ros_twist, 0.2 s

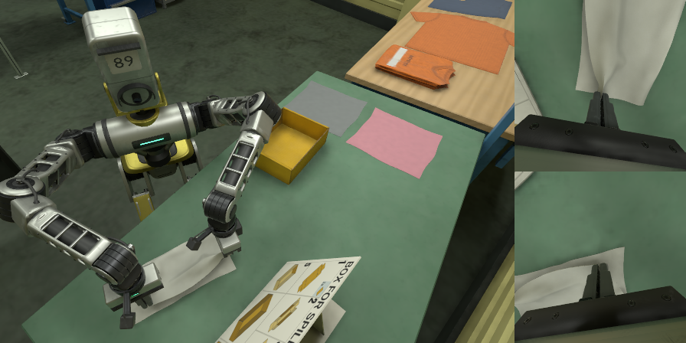R 558 -120 865, 4 0 -100, 9 -100 0, 2. L 501 108 856, 2 0 -100, -100 -4 -2, 2. Base. Camera 868 27 1622, -59 27 -76, 40 92 2

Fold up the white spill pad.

right_twist: {linear: {x: 0.019, y: 0.003, z: -0.107}, angular: {x: -0.02, y: 0.17, z: -0.03}}
right_gripper: {position: 0.002}
left_twist: {linear: {x: 0.017, y: -0.002, z: -0.076}, angular: {x: 0.01, y: 0.12, z: 0.11}}
left_gripper: {position: 0.004}
cmd_vel: {linear: {x: 0.000, y: 0.000}, angular: {z: 0.00}}
